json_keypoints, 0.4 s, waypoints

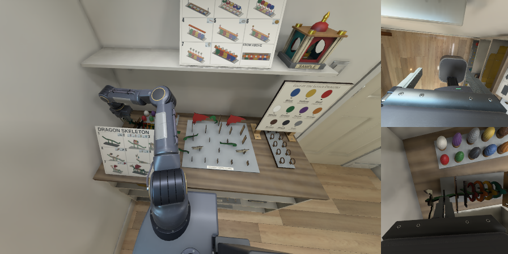R 421 -627 162, -2 -18 -98, -99 11 0, 3. L 409 176 323, 0 0 -100, 0 -100 0, 110. Base. Head -86 49. Camera -23 -78 761, 5 -65 -76, -100 -7 0
{"right": {"points": [423.2, -605.9, 280.1, 432.6, -628.6, 162.1, 409.9, -626.1, 162.0]}, "left": {"points": [409.6, 175.5, 442.7, 409.4, 110.6, 322.7, 409.4, 240.6, 322.8]}, "base": [0.0, 0.0, 0.000], "head": [-1.499, 0.864]}

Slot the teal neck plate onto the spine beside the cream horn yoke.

{"right": {"points": [423.1, -606.3, 278.3, 439.8, -629.5, 160.2, 402.2, -625.2, 160.1]}, "left": {"points": [409.4, 175.6, 442.9, 409.3, 110.6, 322.9, 409.3, 240.6, 323.0]}, "base": [0.3, 0.0, 0.000], "head": [-1.497, 0.863]}
